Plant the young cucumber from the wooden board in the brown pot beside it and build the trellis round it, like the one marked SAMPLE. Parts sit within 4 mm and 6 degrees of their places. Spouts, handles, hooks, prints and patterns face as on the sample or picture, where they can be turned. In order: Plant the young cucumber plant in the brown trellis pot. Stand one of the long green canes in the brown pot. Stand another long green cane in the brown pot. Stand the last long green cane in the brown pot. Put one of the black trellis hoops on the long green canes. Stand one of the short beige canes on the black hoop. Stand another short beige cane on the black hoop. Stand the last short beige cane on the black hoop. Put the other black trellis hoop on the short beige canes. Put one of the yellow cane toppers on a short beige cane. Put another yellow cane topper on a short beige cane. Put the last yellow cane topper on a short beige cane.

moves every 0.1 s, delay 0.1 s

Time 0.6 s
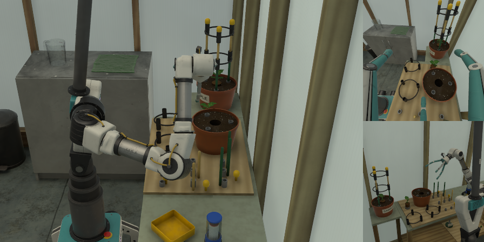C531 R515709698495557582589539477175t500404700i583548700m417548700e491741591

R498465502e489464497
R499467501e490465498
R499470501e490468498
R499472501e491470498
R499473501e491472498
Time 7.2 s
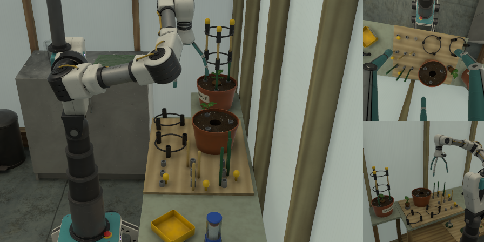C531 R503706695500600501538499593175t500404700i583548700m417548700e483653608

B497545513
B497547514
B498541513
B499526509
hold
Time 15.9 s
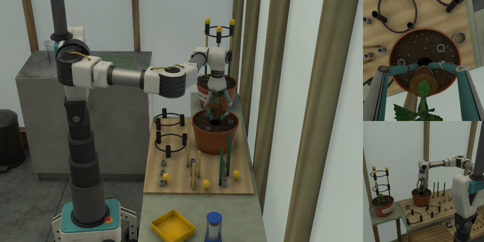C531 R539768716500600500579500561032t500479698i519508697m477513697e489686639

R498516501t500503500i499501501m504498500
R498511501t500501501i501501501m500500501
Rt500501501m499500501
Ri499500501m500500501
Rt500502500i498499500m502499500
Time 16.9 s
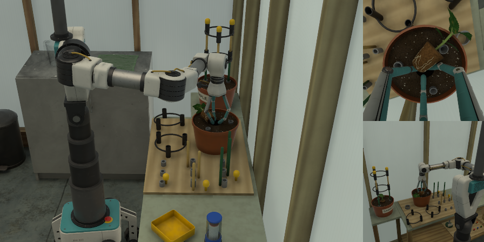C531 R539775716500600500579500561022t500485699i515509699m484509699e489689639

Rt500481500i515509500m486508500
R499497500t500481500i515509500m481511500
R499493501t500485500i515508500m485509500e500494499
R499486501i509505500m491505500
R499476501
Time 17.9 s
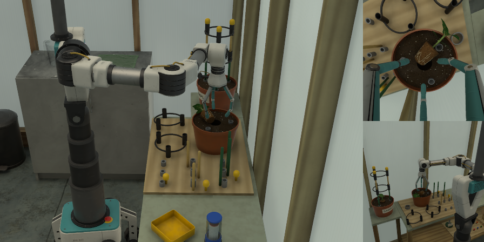C531 R539762716501600500579499561085t500451700i542524700m458524700e489682638

R498484501
R499491501
hold
hold
hold
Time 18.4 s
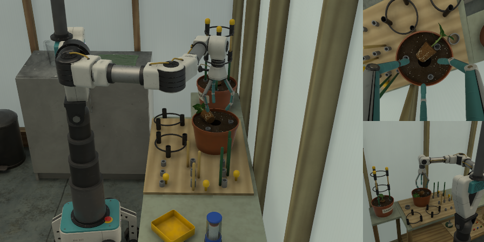C531 R539755716500600500579500561085t500451700i542524700m458524700e489679638

R497499504498501498500t500503500i498499500m502499500
R495499507495502495500t500508500i493496500m507496500e502493509
R494500511491505491500t500512500i490494500m510494500
R493500513488507488500t500512500i489494500m510494500
R493500513486507487500t500512500i489494500m511494500
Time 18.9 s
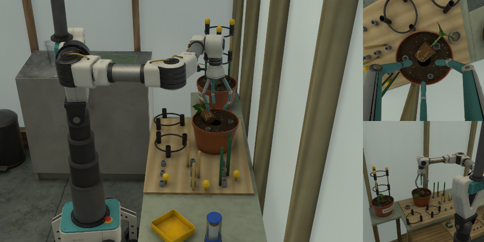C531 R539755717506600494581499559065t500462700i534519700m466520700e489678641

R492500513486507487500t500512500i489494500m511494500
R493501512485508486500t500502500i498499500m502499500
R493501513485508485500t500506499i492496498m507496498
R492502514484509485500t500503500i498498500m502499500
R492502514484509485500t500502499i497498499m503498499
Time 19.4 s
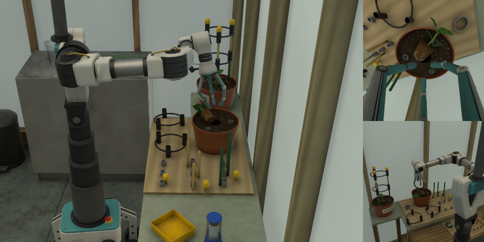C531 R538755720522594472586495551038t500475699i521513699m477513699e491674653

R493502513485508485500t500506499i493496499m507496499
R494501513485507486500t500501500i499500500m501500500e496495548
R494502512485508486500t500504499i496498499m504498499e492488552
R494502513485508486500t500497501i504502501m497501501e489486557
R494503512487507487500m498501501e488490551
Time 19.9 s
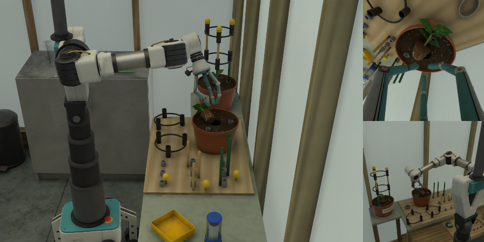C531 R536756724534580450590488542028t500479698i517510698m482511698e491673672

R495501510490505490500e489493541
R496500507494503493500
hold
hold
hold
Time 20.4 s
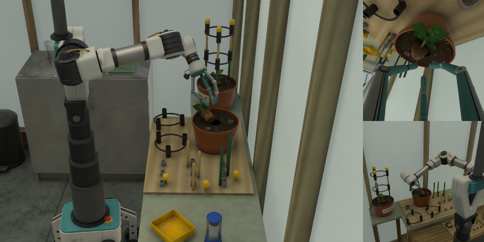C531 R535756726539569439591483539034t500476699i520512699m480512699e487670687

hold
Rt500493501i497498500m503498500
hold
Rt500493501m503498500
Rt500493501i497498500m503498500
Rt500493501m502499500
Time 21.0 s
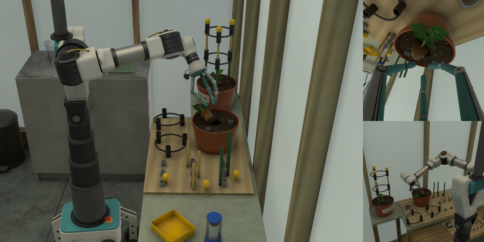C531 R535756726539569439591483539035t500469700i518510699m483510699e487670688

Rt500493501i498499500
Rt500493500
Rt500494500
Rt500495500
Rt500494500
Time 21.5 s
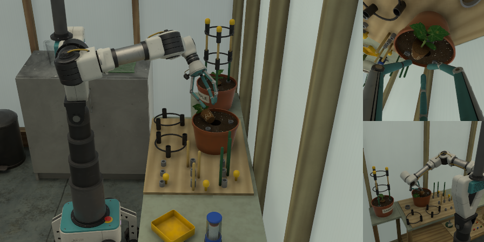C531 R535756726539569439591483539039t500458701i515509699m484509699e487670688

hold
Rt500495499
Rt500496499
Rt500495499
R499500501t500495499
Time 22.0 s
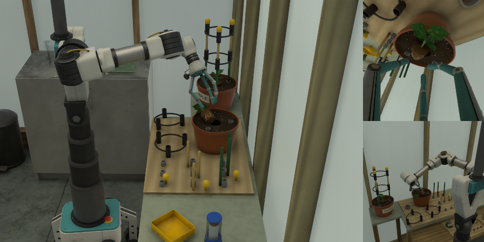C531 R535756726539569439591483539045t500450701i515509699m484509699e487670688

R498506501499500500500t500494499
R497513501498499500500t500494499
R496521501
R496524501498498499500t500497500
R496525501
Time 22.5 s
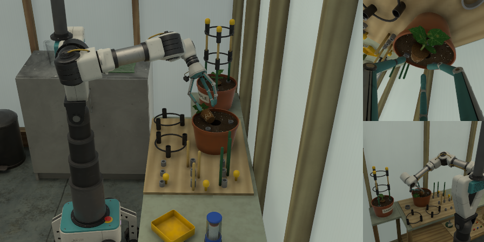C531 R535759726539569439590483539050t500441699i515509699m484509699e487672689

R497523501
R496519500
R495515499
R496509499
hold
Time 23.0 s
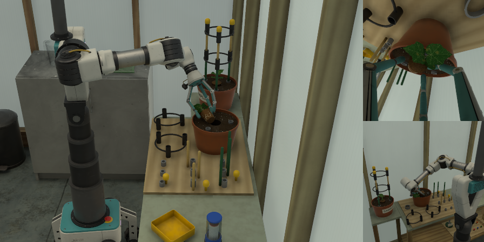C531 R534768726541567438590483541051t500439699i515509699m484509699e487678690

hold
hold
hold
Rt500507500i497499500m503499500
hold
Rt500507500i497498500m503498500
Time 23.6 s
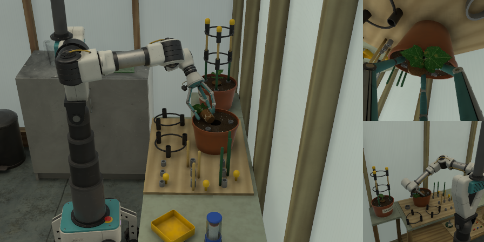C531 R534770726541568439590483541049t500441699i515509699m485509699e487679690

Rt500507500m502498500
Rt500507499
Rt500507499
Rt500507499i499498500
Ri498497500
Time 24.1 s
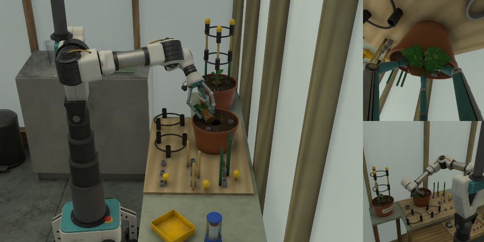C531 R534770726541568439590483541039t500452699i512508700m488507699e487679690

Rt500506500i498496500
Ri498495500m501498501
Ri497493499m501497501
Ri498494498m501496500
hold
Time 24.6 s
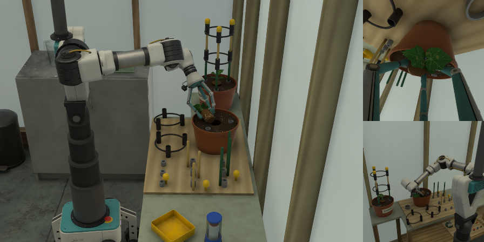C531 R534770726541568439590483541038t500453699i512508701m488507701e487679690

hold
Ri496497499m505497498
Rm506497498
Ri497497500
Ri497495499m505496498
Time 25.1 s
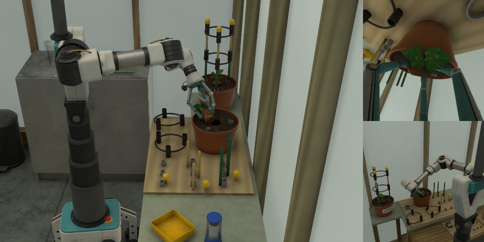C531 R534770726541568438590483541037t500453699i512508701m490507700e487679690

Ri496494498m504495498
Ri496493498m503494498
hold
hold
hold
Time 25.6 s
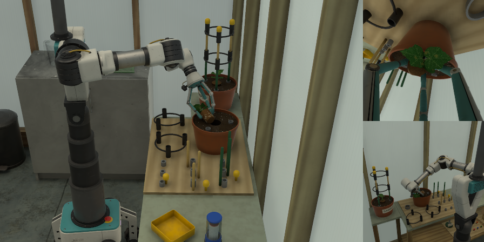C531 R534770726541568439590483541037t500452699i512507701m490506700e487679690

R499493501
R499487501e500490500
R499480501
R499477501
R499476501
R498479501
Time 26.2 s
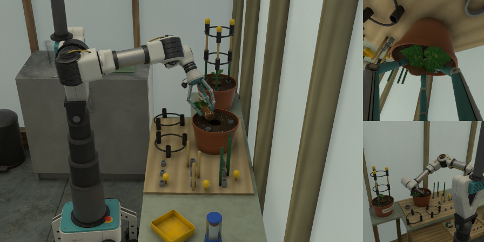C531 R534765726541568439590483541037t500452699i513507701m490506700e487675689

R499485501
R498491501
hold
hold
hold
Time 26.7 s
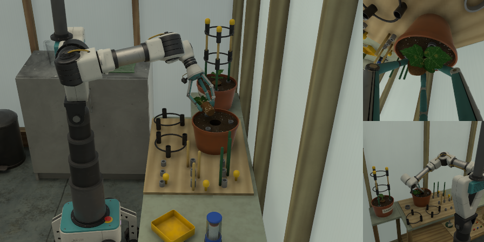C531 R534760726541568439590483541037t500452699i513507701m490506700e487672688

hold
R500499499503501501500
R501499498507503501500
R503498495512505502500
R505498493517506503500
R506498492520507503500
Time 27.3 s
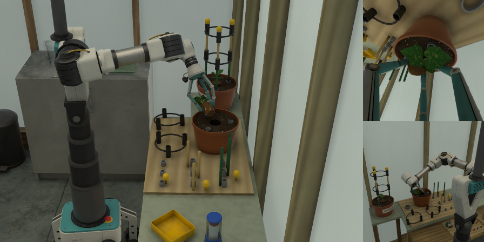C531 R534760726539572442591481537037t500452699i513507701m490506700e488671685

R506498491522508504500e508495453
R506497491522508504500e506495451
R505497491523508504500
R505498491523508504500
R505499490523508504500
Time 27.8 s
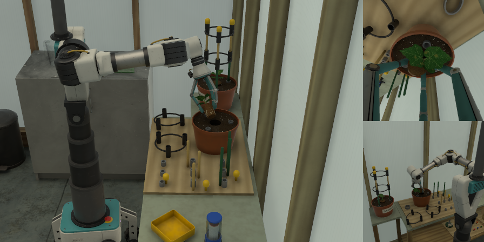C531 R536761723530587462595477522037t500452699i513507701m490506700e491669666

R506499490522508504500
R505499490522508504500
R505500490522508504500
R505500490523508503500
R505500490523509503500e490514449
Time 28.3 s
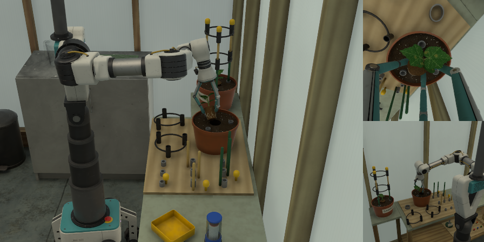C531 R538762721523597488597478503037t500452699i513507701m490506700e490673645

R505500490523509504500e489513451
R505500490522508504500
R505501491523508504500
R505502490523508504500
R505502490523508504500
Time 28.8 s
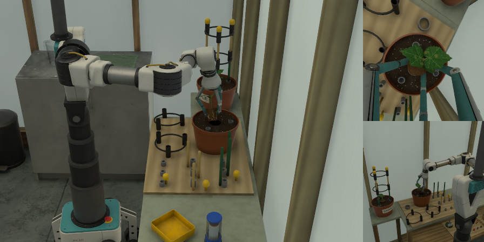C531 R540762718519597517598484486037t500452699i513507701m490506700e485678625

R505502490522508503500
R505501490522508503500
R504502490522508503500
R504502491522508503500
R503502492519507503500
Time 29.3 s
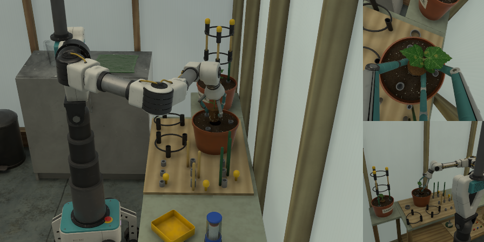C531 R543763716518588544596495471037t500452699i513507701m490506700e477687610

R502501494514505502500
R501500497509503501500
hold
hold
hold
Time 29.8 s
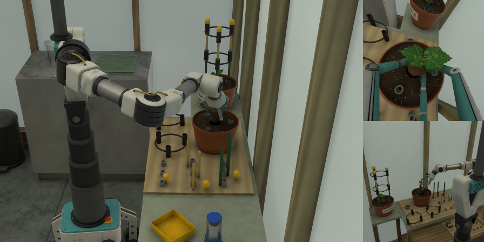C531 R544763714519579558593503465037t500452699i512507701m490506700e471692602

hold
R498503501500500499500
R498508501500500498500e499502499
R498512501
R499513501
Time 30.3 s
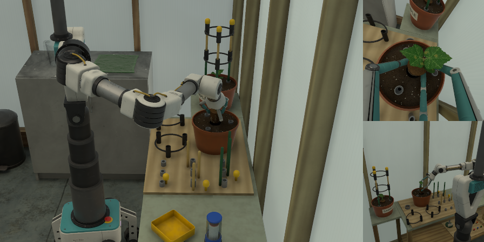C531 R544765714520578559593502464037t500452699i512507701m490506700e471693602

R499513501
R499513501
R499513501
R499512501
R499509501
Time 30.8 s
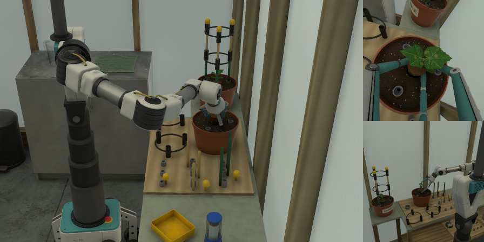C531 R544771714521578559593502465037t500452699i512507701m490506700e471695603

hold
hold
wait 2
Rt500493500i503502500m497502500
Ri502501499
Rt500493500i502501499
